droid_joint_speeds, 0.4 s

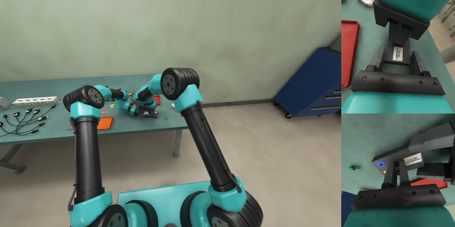R joints -29 61 86 -27 45 -104, 660 77 40, 3 -1 -100, 43 90 0, 11. L joints 6 62 71 46 76 51, 668 129 26, -21 -90 -37, -97 23 1, 59. Camera 48 -9 698, 65 -7 -75, -11 -99 0

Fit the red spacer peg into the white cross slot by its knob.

[0.01, 0.02, 0.00, -0.01, -0.02, 0.01, 0.98, 0.00, 0.00, 0.00, 0.00, 0.00, 0.00, 0.52]
